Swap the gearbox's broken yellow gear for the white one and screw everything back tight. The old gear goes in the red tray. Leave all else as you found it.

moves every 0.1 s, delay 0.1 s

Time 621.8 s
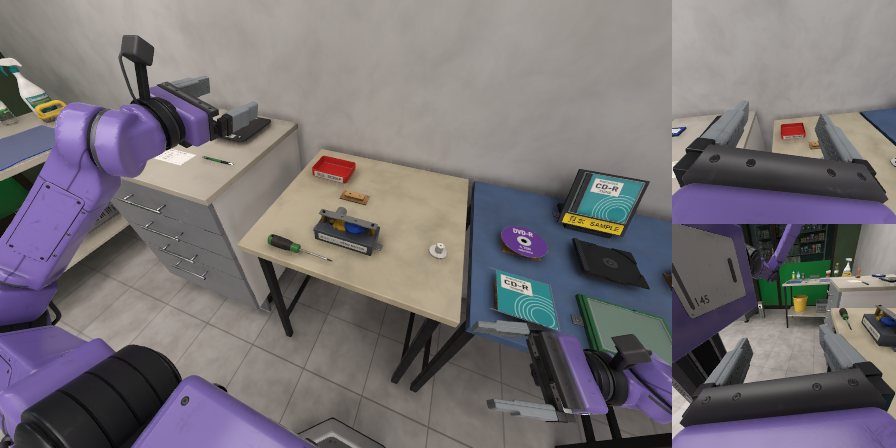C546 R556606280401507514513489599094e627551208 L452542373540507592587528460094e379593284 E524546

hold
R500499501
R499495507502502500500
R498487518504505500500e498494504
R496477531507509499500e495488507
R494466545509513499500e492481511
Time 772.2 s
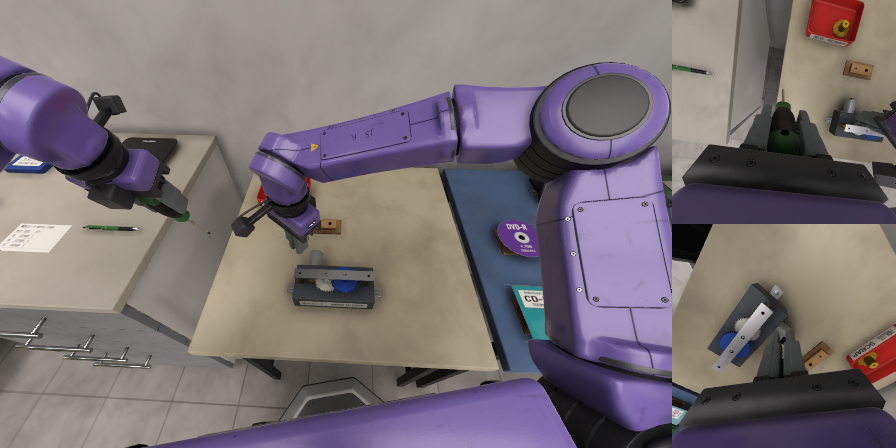C552 R480614322500600500413500549008e560536307 L427584325502595531600500495035e376540241 E492552

R498500486500432500500
R498500486499432499500
R497500486500432499500
R497501487500434500500
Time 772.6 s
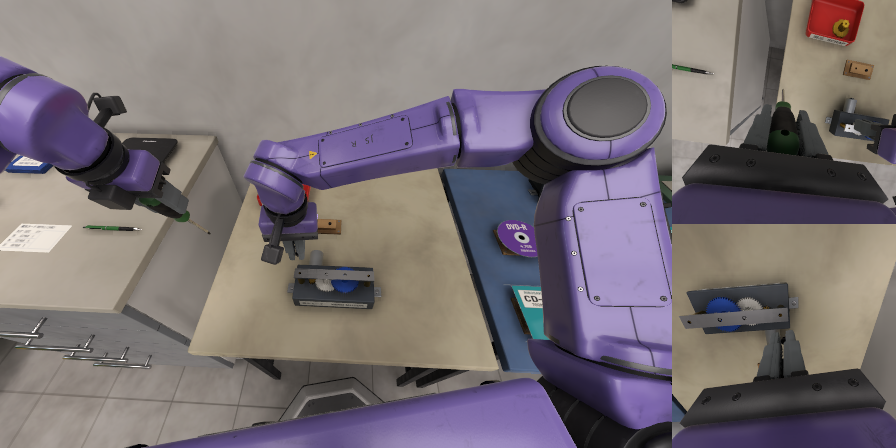C552 R480614318500600500403500475008e560537308 L427584325502595531600500495035e376540241 E492552

R498507489500444500500
R499513491500458500500
R500512495500475500500
R500508497500487500500
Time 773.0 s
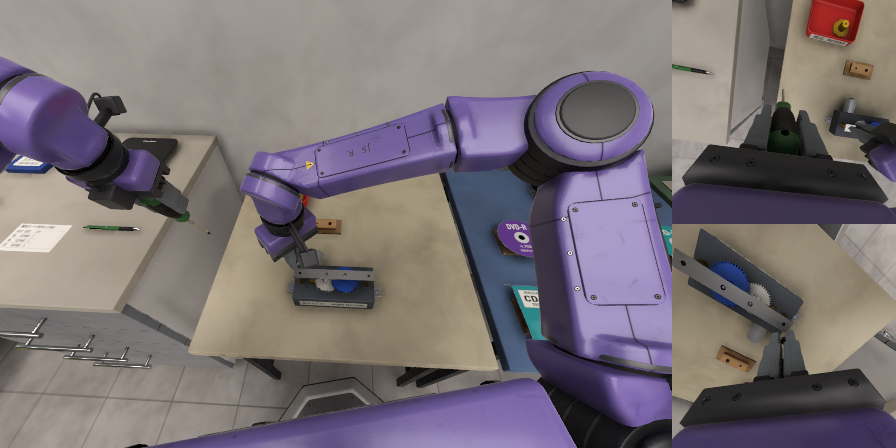C552 R479617315500600500430500429008e559538309 L427584325502595531600500495035e376540241 E492552

hold
hold
R500500500
hold
hold
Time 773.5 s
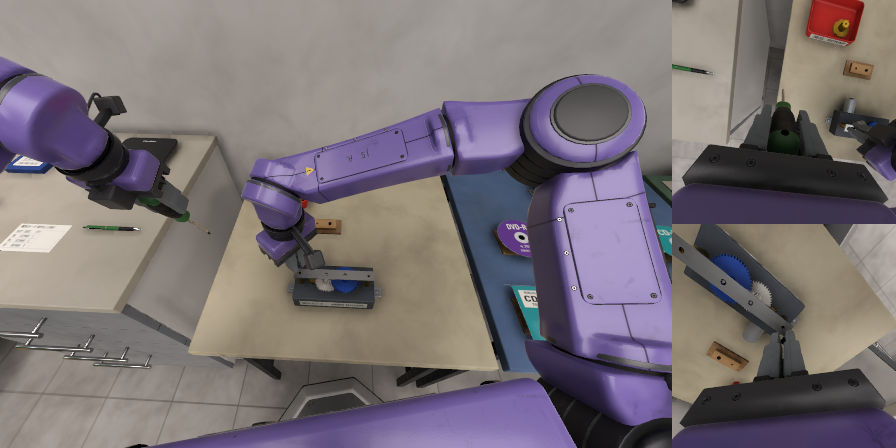C552 R479618314500600500433500426008e559539309 L427584325502595531600500495035e376540241 E492552

hold
hold
R502501499500499500500
R503503497500497500500
R504505497500495500500
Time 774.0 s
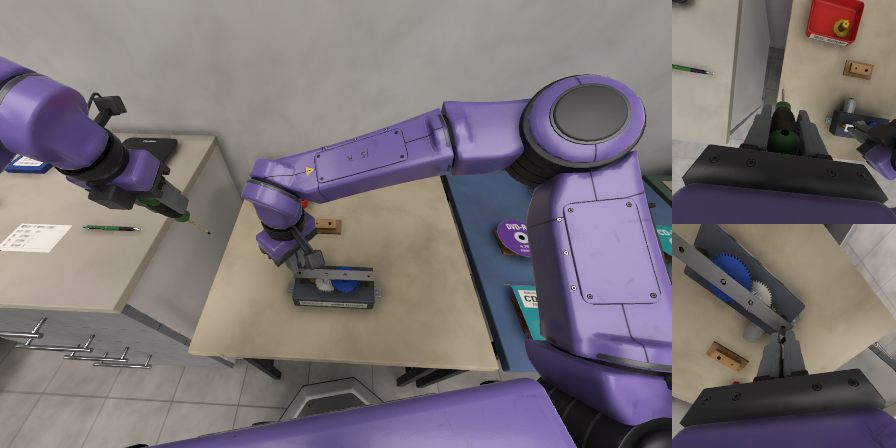C552 R479618314500600500433500425008e559539309 L427584325502595531600500495035e376540241 E492552

R504505496500495500500e502499499
R504505496500495500500e502499499
R503506497500496500500e501499499
R502506498
